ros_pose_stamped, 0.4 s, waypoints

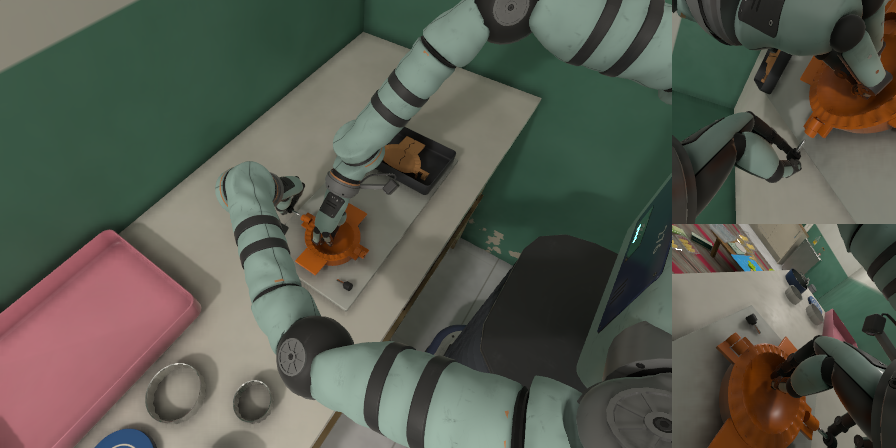R 501 68 36, 6 1 -100, 1 100 1, 0, tips 12 35 104, 18 42 106, 3 42 105. L 617 56 43, 22 0 -98, 3 100 0, 5, tips 13 -26 104, 13 -49 106, 6 -38 52. Base. Camera 251 357 678, 34 -42 -84, -81 -59 -3
right_pose: {position: {x: 0.5013, y: 0.0683, z: 0.0356}, orientation: {x: 0.003, y: 1.000, z: 0.007, w: 0.030}}
right_gripper: {position: 0.0000}
right_thumb: {thumb_x: 0.0121, thumb_y: 0.0353, thumb_z: 0.1043}
right_index: {index_x: 0.0184, index_y: 0.0423, index_z: 0.1056}
right_middle: {middle_x: 0.0033, middle_y: 0.0422, middle_z: 0.1050}
left_pose: {position: {x: 0.6168, y: 0.0565, z: 0.0434}, orientation: {x: 0.017, y: 0.994, z: 0.000, w: 0.110}}
left_gripper: {position: 0.0051}
left_thumb: {thumb_x: 0.0134, thumb_y: -0.0259, thumb_z: 0.1043}
left_index: {index_x: 0.0134, index_y: -0.0491, index_z: 0.1055}
left_middle: {middle_x: 0.0057, middle_y: -0.0381, middle_z: 0.0524}
base: {forward: 0.0000, left: 0.0000, turn_left: 0.000}

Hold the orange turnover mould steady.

right_pose: {position: {x: 0.5001, y: 0.0684, z: 0.0193}, orientation: {x: 0.003, y: 1.000, z: 0.007, w: 0.029}}
right_thumb: {thumb_x: 0.0129, thumb_y: 0.0388, thumb_z: 0.1027}
right_index: {index_x: 0.0179, index_y: 0.0394, index_z: 0.1045}
right_middle: {middle_x: 0.0041, middle_y: 0.0408, middle_z: 0.1045}
left_pose: {position: {x: 0.6153, y: 0.0568, z: 0.0445}, orientation: {x: 0.021, y: 0.994, z: -0.002, w: 0.111}}
left_gripper: {position: 0.0000}
left_thumb: {thumb_x: 0.0149, thumb_y: -0.0369, thumb_z: 0.1012}
left_index: {index_x: 0.0146, index_y: -0.0390, index_z: 0.1023}
left_middle: {middle_x: 0.0057, middle_y: -0.0381, middle_z: 0.0523}
base: {forward: 0.0001, left: 0.0001, turn_left: 0.000}
